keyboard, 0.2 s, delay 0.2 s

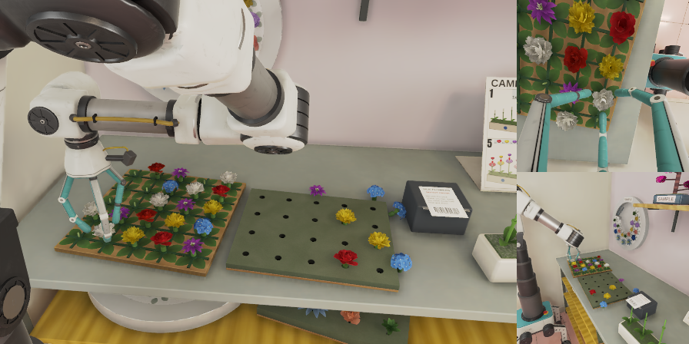R -324 551 676, 0 100 0, -49 0 -87, 52, tips 0 -33 199, 28 17 199, -28 16 199. Base. Camera 604, 0 52 86, 100 -1 0

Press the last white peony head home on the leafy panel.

> r7 x26 thumb 0 6 0 index -5 -4 0 middle 4 -2 0
